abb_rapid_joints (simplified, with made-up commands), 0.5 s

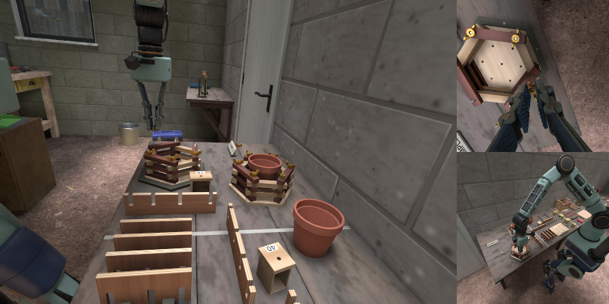R joints -23 54 49 107 -56 47 -160, 269 414 142, 0 0 -100, -99 12 0, 11. Torso joints 364. Base. Camera 379 -252 334, 16 91 -38, 99 -14 8
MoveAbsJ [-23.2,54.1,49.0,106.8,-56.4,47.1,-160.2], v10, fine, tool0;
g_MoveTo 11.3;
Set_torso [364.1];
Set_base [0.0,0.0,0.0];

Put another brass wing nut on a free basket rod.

MoveAbsJ [-22.5,54.1,49.2,107.8,-57.1,46.7,-162.2], v20, fine, tool0;
g_MoveTo 6.4;
Set_base [-0.1,0.1,0.0];
